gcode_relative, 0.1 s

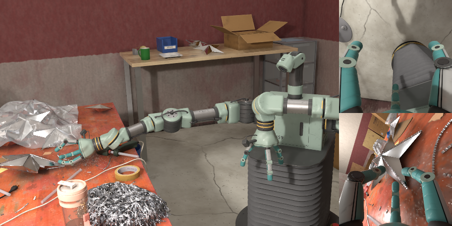R 659 -832 745, 63 -74 -23, -17 15 -97, 38, tips 0 -33 147, 21 12 147, -21 12 147. L 452 -7 763, 0 0 -100, 0 -100 0, 142, tips 0 82 147, 71 -41 147, -71 -41 147. Camera 1718 365 1378, -82 -49 -29, -50 86 -5

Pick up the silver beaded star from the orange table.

T1 G91 G1 X1.2 Y1.3 Z-1.3 A0.6 B0.0 C0.7 S30.5
T1 M100 (thumb) 0.0 -5.2 0.0
T1 M100 (index) -0.9 -0.1 -1.0
T1 M100 (middle) 0.9 -0.1 -1.0
